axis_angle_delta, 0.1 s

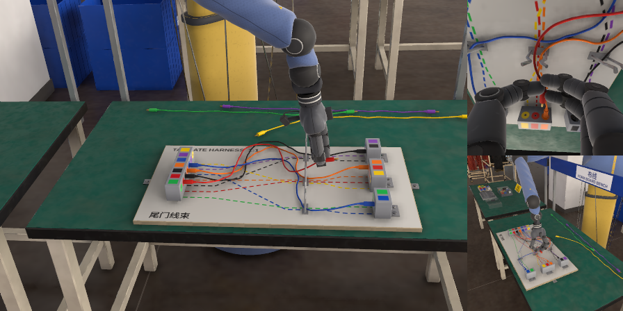R 797 -379 73, 13 12 -98, -71 70 0, 0, tips 0 -12 160, 15 2 159, -15 11 161. Base. Camera 1666 -1317 882, -68 51 -52, 62 78 -6

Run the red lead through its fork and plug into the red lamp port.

position: 0.0 0.3 -1.7; rotation: 0.71 -0.71 0.01 5.8; thumb: 0.0 1.8 -1.4; index: 0.0 -1.0 -0.7; middle: 0.0 -1.8 -1.0
base: 0.0 0.0 0.0
